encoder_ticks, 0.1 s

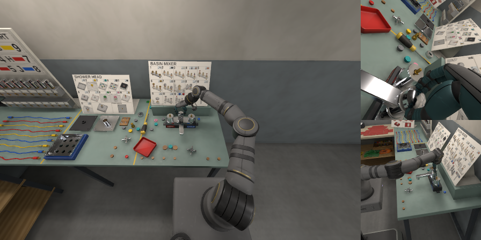R joints 30 77 79 67 -47 59 -49, 584 155 924, 0 -1 -100, 24 97 -1, 31, tips 12 17 104, 20 60 105, 6 60 105. Torso joints 559. Base. Head 0 50. Camera 18 158 1527, 64 0 -77, 0 -100 0
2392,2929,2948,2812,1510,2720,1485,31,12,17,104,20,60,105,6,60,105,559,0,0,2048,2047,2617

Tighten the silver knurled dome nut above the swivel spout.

2429,2728,2793,3050,1407,2425,2038,15,15,39,98,19,48,102,5,51,102,559,0,0,2048,2047,2617
